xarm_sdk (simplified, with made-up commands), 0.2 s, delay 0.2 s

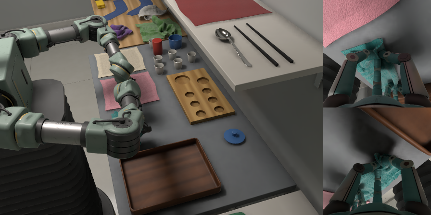R 440 -80 21, 0 0 -100, -100 0 0, 12, tips 0 1 144, 17 11 143, -17 12 144. L 445 76 19, -1 0 -100, 100 0 -1, 7, tips 0 13 144, 10 -5 143, -9 -5 143. Base. Camera 374 -932 899, 16 74 -65, 96 -26 -6
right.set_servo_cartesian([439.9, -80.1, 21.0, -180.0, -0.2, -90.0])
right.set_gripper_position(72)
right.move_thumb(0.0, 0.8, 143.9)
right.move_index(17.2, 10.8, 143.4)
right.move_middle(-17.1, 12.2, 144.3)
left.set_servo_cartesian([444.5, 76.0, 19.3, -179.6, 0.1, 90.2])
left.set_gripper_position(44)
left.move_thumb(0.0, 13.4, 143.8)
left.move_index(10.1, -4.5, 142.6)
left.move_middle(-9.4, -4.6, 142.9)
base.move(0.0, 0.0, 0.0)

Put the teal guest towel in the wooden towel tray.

right.set_servo_cartesian([440.2, -80.7, 20.6, -180.0, -0.2, -90.0])
right.set_gripper_position(0)
right.move_thumb(0.0, 17.5, 131.8)
right.move_index(-1.3, -0.2, 132.7)
right.move_middle(3.8, -1.9, 131.6)
left.set_servo_cartesian([446.4, 80.0, 20.3, -179.6, 0.1, 90.2])
left.set_gripper_position(313)
left.move_thumb(0.0, 35.2, 146.8)
left.move_index(29.3, -17.3, 146.6)
left.move_middle(-30.3, -18.5, 147.4)
base.move(-0.2, 0.0, 0.0)
